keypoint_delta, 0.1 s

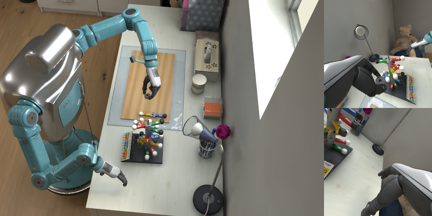R -171 1511 652, 0 100 0, 94 0 -34, 96, tips 15 -12 123, 21 106 124, 4 106 125. L -23 1338 1004, -32 91 -27, -65 0 76, 13, tips 15 -27 124, 15 -66 125, 7 -45 63. Base. Camera 1630, 3 82 57, 100 -3 0

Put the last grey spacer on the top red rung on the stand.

R500500500500500500500500500 L507476450509500487493500507t501481494i503519494m500500500 B500500500
